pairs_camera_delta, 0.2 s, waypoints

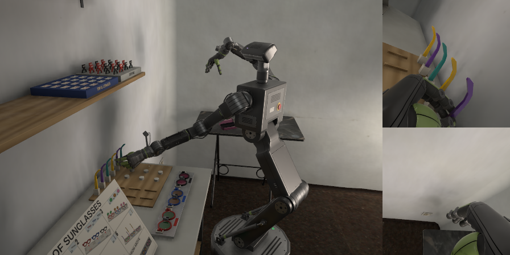R 153 -382 2018, -1 94 34, -77 -23 60, 96, tips 15 -12 123, 21 106 124, 4 106 125, -13 107 122, -28 104 102. L -395 180 1577, -94 23 24, 16 -33 93, 0, tips 15 -39 124, 24 -52 125, 6 -53 125, -10 -42 56, -22 -41 51. Base. Camera 782, 1 -94 -34

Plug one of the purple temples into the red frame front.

R: position x=+0 y=+0 z=+0 | L: position x=+1 y=-16 z=-7 rotation rx=-0.1 ry=+0.0 rz=+0.0 grip=+1 thumb thumb_x=+6 thumb_y=-37 thumb_z=-21 index index_x=-6 index_y=+20 index_z=-11 middle middle_x=-1 middle_y=+18 middle_z=-11 ring ring_x=+0 ring_y=+0 ring_z=+0 little little_x=+1 little_y=+0 little_z=+1 | base forward=+0 left=+0 turn_left=+0.0
